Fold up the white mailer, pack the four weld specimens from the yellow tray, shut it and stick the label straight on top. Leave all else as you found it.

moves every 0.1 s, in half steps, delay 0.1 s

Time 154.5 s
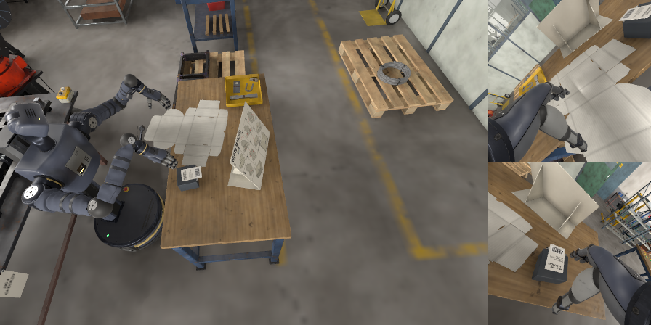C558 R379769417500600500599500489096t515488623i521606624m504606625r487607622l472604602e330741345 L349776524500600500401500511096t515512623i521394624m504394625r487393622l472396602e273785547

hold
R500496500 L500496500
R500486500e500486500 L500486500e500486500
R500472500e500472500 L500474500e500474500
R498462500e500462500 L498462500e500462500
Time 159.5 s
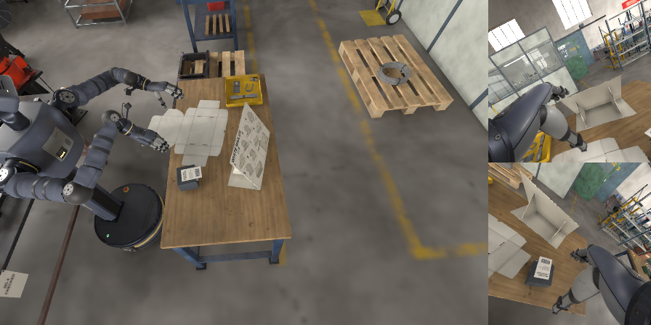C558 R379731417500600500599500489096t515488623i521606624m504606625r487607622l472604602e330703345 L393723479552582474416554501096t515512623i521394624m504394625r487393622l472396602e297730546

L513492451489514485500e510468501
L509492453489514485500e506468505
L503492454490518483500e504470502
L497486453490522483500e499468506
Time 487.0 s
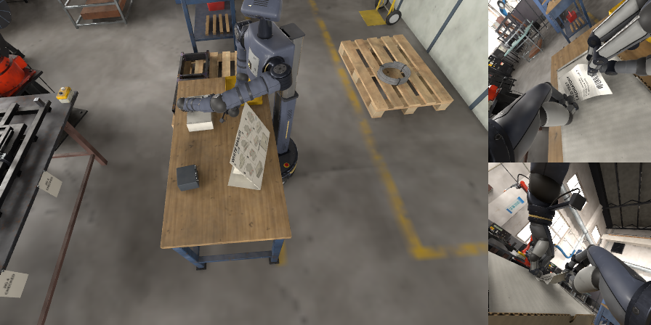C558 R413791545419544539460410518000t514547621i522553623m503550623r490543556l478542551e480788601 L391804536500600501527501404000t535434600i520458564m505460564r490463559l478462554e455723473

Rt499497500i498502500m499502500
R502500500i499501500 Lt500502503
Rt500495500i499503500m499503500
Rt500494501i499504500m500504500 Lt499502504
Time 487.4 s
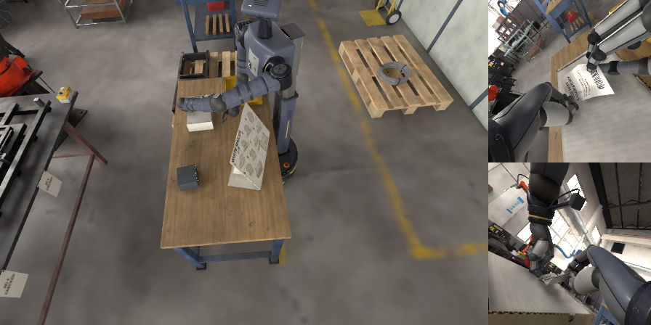C558 R414791545419544539460410518000t512543621i518556624m502553623r490543556l478542551e480788601 L391804536500600501527501404000t535434601i520458564m505460564r490463559l478462554e455723473

R500500500m500504500
Rt500496501i500499500m500502500 Lt499503504
Rt501491501i501501500m500504500r500499502l500499501
R500502500t502487502i502504501m502506501r500498506l501497503
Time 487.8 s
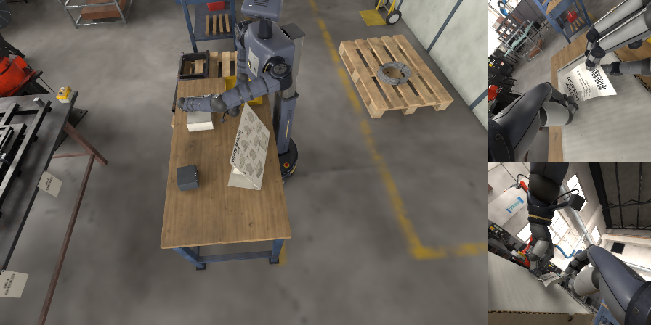C558 R414791545419544539460410518003t512539622i518558624m502557623r490543556l478542551e480788601 L391804536500600501527501404000t534434602i520458564m505460564r490463559l478462554e455723473

R504502500500498498500t504484503i504507502m502508502r500499504l501497504
R518498502500494496500t504485502i504507501m503507501r500497504l500499504
R534496505501490494500t503487501i503506501m503506501r500499505l500499503
R539496508501488494500i502504500
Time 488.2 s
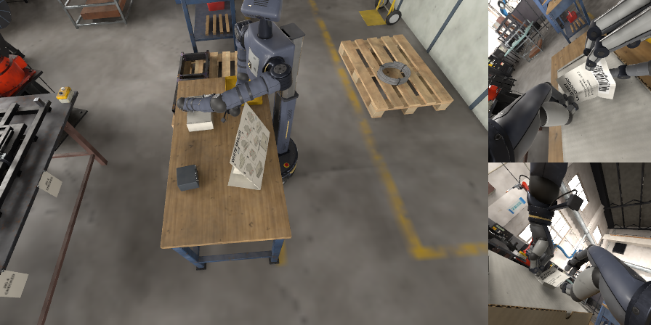C558 R417791545419546536458411517028t516522624i522565625m505566625r490540561l478540555e483788604 L391804536500600501527501404000t534434602i520458564m505460564r490463559l478462554e455723473

R539494508501486494500t499500500i501504500m501504500l501500502 Lt500503504
R530484517503484492500t498505500i501503500m500503500r500500502l501500502
R523472526503480490500t498504500i500504500m500504500r500500501
R521464532503476490500l500500502 Lt500504504
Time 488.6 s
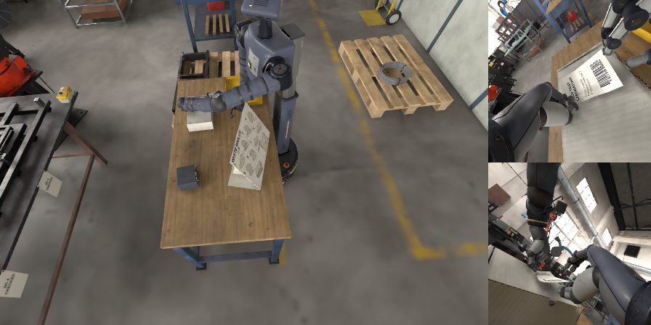C558 R424789547418549529452413511035t516519624i523570625m506570625r490540565l479539557e486787611 L391804536500600501527501404000t534434602i520458564m505460564r490463559l478462554e455723473

R519464534503478490500
R510478521503488494500
R501492506500496498500
R498500498 Lt499503503
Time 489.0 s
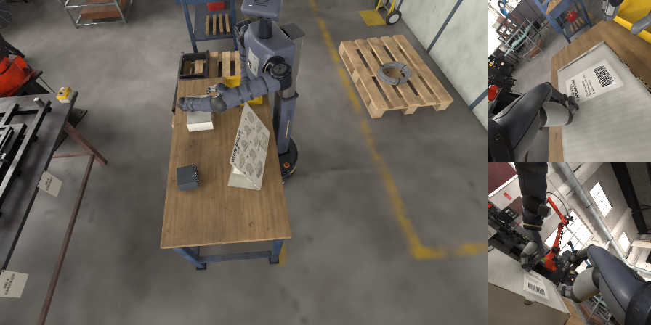C558 R428782553418554518445417502036t515521624i523572625m506573625r490540566l479539559e487784625 L391804536500600501528501404000t534435602i520458564m505460564r490463559l478462554e455723473

hold
hold
hold
R493506513500486498500t500504500i500499500m500499500
